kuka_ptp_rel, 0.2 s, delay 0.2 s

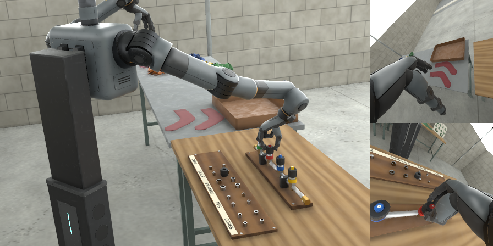R joints 35 50 -28 44 94 -94 -120, 503 -456 103, 1 0 -100, -27 96 0, 26, tips 17 24 124, 25 66 125, 6 66 125, -13 40 66. L joints 48 66 -19 123 63 -98 51, 562 231 530, 0 0 -100, -100 0 0, 96, tips 17 13 122, 29 -106 123, 6 -107 125, -18 -107 121. Torso joints 874. Base. Camera -1036 -1279 841, 73 59 -34, 61 -79 -7

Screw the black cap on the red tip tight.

R: PTP_REL {A1 0.08, A2 -0.12, A3 0.09, A4 -0.41, A5 0.00, A6 0.22, A7 0.34}
R: GRIP(9.2)
R: SET_thumb({thumb_x 0.5, thumb_y 11.2, thumb_z -1.7})
R: SET_index({index_x -0.6, index_y -6.9, index_z -0.6})
R: SET_middle({middle_x 0.0, middle_y -0.2, middle_z -1.5})
R: SET_ring({ring_x 0.1, ring_y 0.0, ring_z -1.4})
L: PTP_REL {A1 0.02, A2 -0.09, A3 -0.15, A4 -0.31, A5 -0.10, A6 0.17, A7 -0.17}
